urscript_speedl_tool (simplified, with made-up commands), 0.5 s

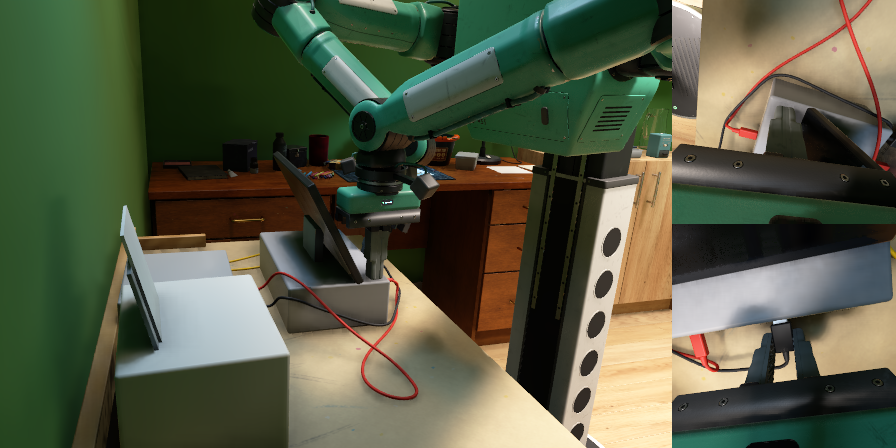R 68 333 912, -31 95 -9, -28 0 96, 20. L 67 290 752, 0 100 0, -92 0 -40, 0. Camera 372, 1 28 96, 100 -4 0

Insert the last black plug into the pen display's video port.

right: speedl(in_tool([0.016, -0.001, 0.005, 0.00, 0.00, 0.00]), a=5)
right: rq_move(255)
left: speedl(in_tool([0.000, 0.000, 0.000, 0.00, 0.00, 0.00]), a=5)
left: rq_move(255)
